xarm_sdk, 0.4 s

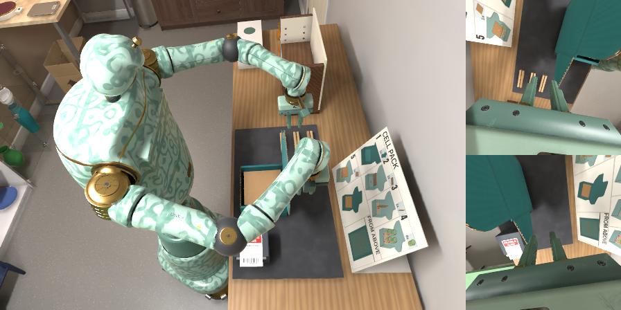R 534 -134 276, -1 5 -100, 100 0 -1, 26. L 527 132 277, 1 -7 -100, -100 -2 -1, 26. Base. Camera 423 -610 1158, -11 57 -81, 99 2 -12
right.set_servo_cartesian([534.2, -133.8, 275.8, -179.4, -2.8, 90.2])
right.set_gripper_position(200)
left.set_servo_cartesian([527.3, 132.4, 276.8, -179.6, -3.7, -88.9])
left.set_gripper_position(199)
base.move(0.0, 0.0, 0.0)

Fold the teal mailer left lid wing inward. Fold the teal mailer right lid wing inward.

right.set_servo_cartesian([535.3, -134.5, 275.1, -179.4, -2.8, 90.2])
left.set_servo_cartesian([528.4, 131.8, 276.3, -179.6, -3.7, -88.9])
base.move(-46.8, -7.5, -0.2)
